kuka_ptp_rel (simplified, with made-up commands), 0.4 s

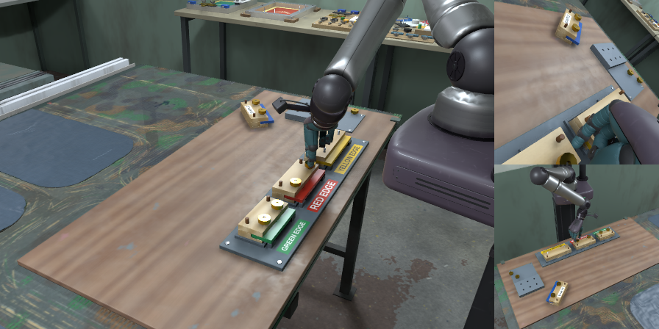R joints 43 69 54 134 57 -80 -30, 394 -33 73, 0 0 -100, 62 -78 0, 18, tips 15 24 124, 15 70 125, 6 44 73, -10 40 66, -21 39 59. Torso joints 777. Base. Camera -96 808 602, 55 -67 -50, -77 -64 1

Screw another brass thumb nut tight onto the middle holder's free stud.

PTP_REL {A1 14.94, A2 -8.10, A3 -8.01, A4 -0.70, A5 -35.83, A6 41.60, A7 -27.18}
GRIP(18.7)
